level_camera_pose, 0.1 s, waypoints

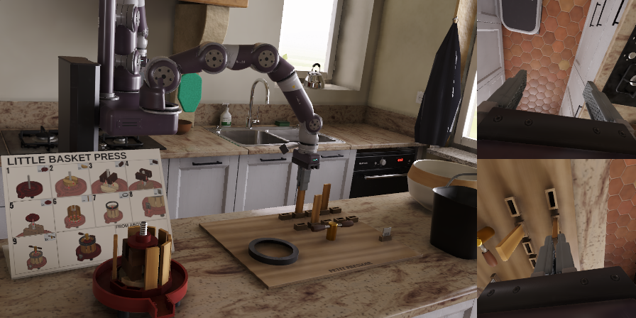R 269 498 1594, 0 100 0, -49 0 87, 8. L -408 269 2073, 0 100 0, -50 0 86, 94. Base. Camera 623, 2 26 97, 100 -10 0
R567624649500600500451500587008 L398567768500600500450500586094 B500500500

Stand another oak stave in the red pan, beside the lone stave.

R567621648499600500451500587000
